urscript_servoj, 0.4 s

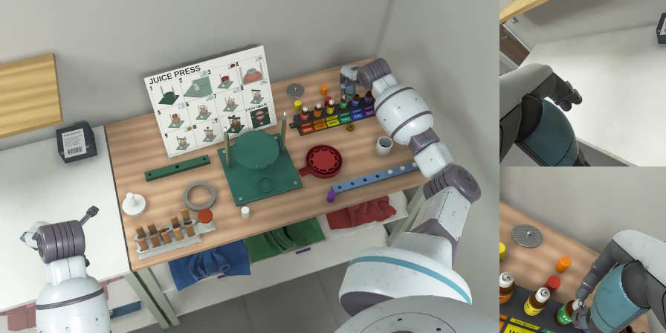R joints -20 57 50 74 46 -62 17, 320 -1016 110, 0 0 -100, 57 -82 0, 4, tips 19 40 153, 25 72 155, 9 56 78. L joints 69 13 -48 86 27 -94 45, 808 -34 291, 0 0 -100, -100 0 0, 119, tips 21 14 152, 30 -130 154, 6 -130 154. Torso joints 569. Base. Camera 157 163 1406, 23 -48 -84, -91 -41 -1
servoj([-0.3461, 0.9892, 0.8645, 1.2855, 0.8023, -1.0739, 0.3005]) # right
rq_move(247) # right
set_thumb([0.019, 0.040, 0.153]) # right
set_index([0.025, 0.072, 0.155]) # right
set_middle([0.009, 0.056, 0.078]) # right
servoj([1.2027, 0.2214, -0.8407, 1.4929, 0.4671, -1.6374, 0.7886]) # left
rq_move(0) # left
set_thumb([0.021, 0.014, 0.152]) # left
set_index([0.030, -0.130, 0.154]) # left
set_middle([0.006, -0.130, 0.154]) # left
set_torso([0.569])
set_base([0.000, 0.000, 0.0000])

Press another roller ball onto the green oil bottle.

servoj([-0.3363, 0.9839, 0.8464, 1.2720, 0.7987, -1.0567, 0.2979]) # right
rq_move(255) # right
set_thumb([0.020, 0.047, 0.151]) # right
set_index([0.026, 0.065, 0.153]) # right
servoj([1.2021, 0.2205, -0.8414, 1.4910, 0.4668, -1.6366, 0.7884]) # left
set_thumb([0.021, 0.013, 0.152]) # left
set_base([0.000, 0.000, 0.0002])
